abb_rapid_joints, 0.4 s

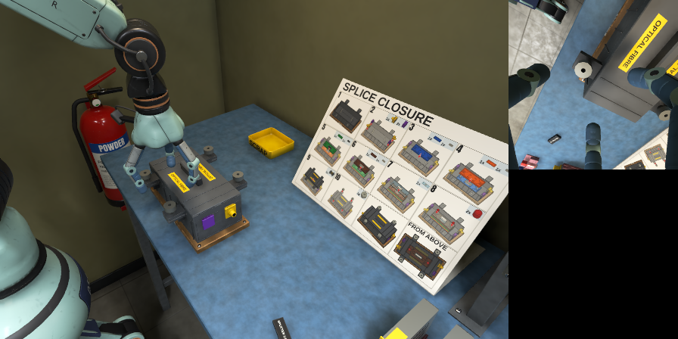R joints 14 -10 131 3 51 -18, 281 -71 178, 1 0 -100, 100 2 1, 84, tips 0 -56 146, 41 23 147, -41 23 147. Torso joints 259. Base. Camera 121 -600 581, 46 66 -60, 81 -59 -2
MoveAbsJ [14.4,-10.3,131.0,3.2,50.6,-17.6], vmax, fine, tool0;
g_MoveTo 83.7;
Set_thumb [0.0,-55.8,146.5];
Set_index [40.6,23.5,146.6];
Set_middle [-40.7,23.4,146.6];
Set_torso [259.0];
Set_base [0.0,0.0,0.0];

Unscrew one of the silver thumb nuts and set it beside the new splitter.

MoveAbsJ [16.2,-11.6,133.4,3.5,50.3,-6.3], vmax, fine, tool0;
g_MoveTo 53.4;
Set_thumb [0.0,-38.7,146.5];
Set_index [28.1,16.2,146.6];
Set_middle [-28.1,16.2,146.6];
Set_base [-0.1,-0.1,0.0];
